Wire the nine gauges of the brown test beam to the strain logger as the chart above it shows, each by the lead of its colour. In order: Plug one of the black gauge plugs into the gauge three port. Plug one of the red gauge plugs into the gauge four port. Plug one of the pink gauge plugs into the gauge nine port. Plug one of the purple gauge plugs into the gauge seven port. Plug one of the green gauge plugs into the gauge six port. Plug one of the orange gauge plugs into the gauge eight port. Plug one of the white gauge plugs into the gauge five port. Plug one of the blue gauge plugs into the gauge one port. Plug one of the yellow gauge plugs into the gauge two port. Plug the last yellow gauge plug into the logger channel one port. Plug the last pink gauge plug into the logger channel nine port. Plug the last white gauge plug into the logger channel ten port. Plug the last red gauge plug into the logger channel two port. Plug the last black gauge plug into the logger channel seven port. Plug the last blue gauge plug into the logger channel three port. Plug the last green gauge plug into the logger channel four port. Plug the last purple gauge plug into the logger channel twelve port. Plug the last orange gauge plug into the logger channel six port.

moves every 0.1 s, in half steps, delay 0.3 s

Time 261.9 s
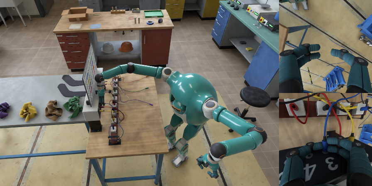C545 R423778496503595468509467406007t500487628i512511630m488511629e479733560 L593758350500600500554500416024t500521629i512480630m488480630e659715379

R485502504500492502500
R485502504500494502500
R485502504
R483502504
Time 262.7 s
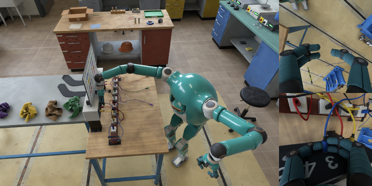C545 R422778496503595468517468407007t500487628i512511630m488511629e479733559 L593758350500600500554500416024t500521629i512480630m488480630e659715379

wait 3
R498502500500500500500t500509494i500492496m500492496
R500502500t500500501i500499500m500499500
R500502500t500499500i500501500m500501500
Rt500498500i500502500m500503500
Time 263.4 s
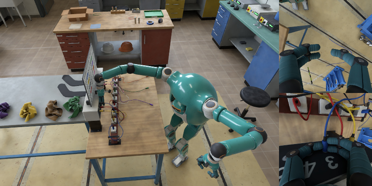C545 R422778496503595468517468407007t500487628i512511630m488511629e479733560 L593758350500600500554500416024t500521629i512480630m488480630e659715379

Rt500497499i500503500m500504500
Rt500494500i500506500m500507500
Rt500494500i500507500m500508501
Rt500496501i500505500m500508501
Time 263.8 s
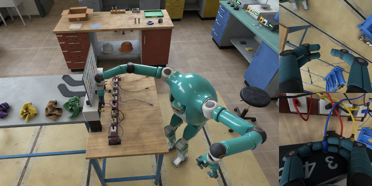C545 R422778496503595468517468407012t500484629i512514630m488513630e479733560 L593758350500600500554500416024t500521629i512480630m488480630e659715379

Rt500499501m500506501
R500496502m500502500 L497502504
R503474510m500499500 L490508527500506500500
R507448523m500498500 L481516554500514500500
